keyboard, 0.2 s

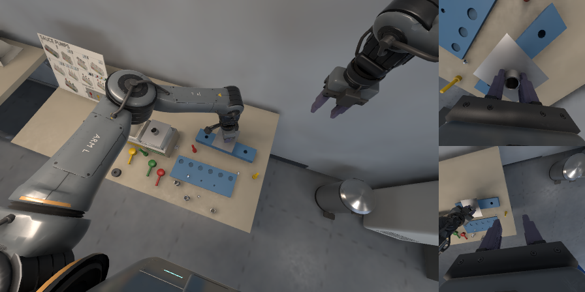R 304 409 273, 0 100 1, 94 0 -34, 46. L 34 734 335, 0 100 0, -19 0 98, 31. Base. Head 19 69. Camera 868, 0 93 36, 100 0 0

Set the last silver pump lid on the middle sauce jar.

L> r27 x9
